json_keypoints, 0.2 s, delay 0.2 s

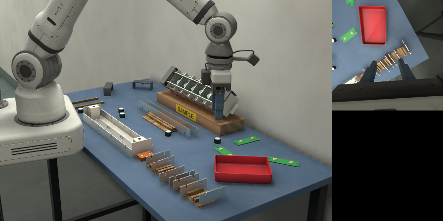R 487 -338 226, 0 1 -100, -32 -95 -1, 51. Base. Camera -45 -1371 670, 33 87 -36, 94 -35 0
{"arm": {"points": [487.2, -338.8, 346.5, 498.6, -304.4, 226.7, 475.9, -371.6, 226.2]}, "base": [0.0, 0.0, 0.000]}

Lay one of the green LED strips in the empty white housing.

{"arm": {"points": [576.5, -322.0, 296.0, 593.4, -290.0, 176.3, 560.9, -353.0, 175.8]}, "base": [-0.1, 0.0, 0.000]}
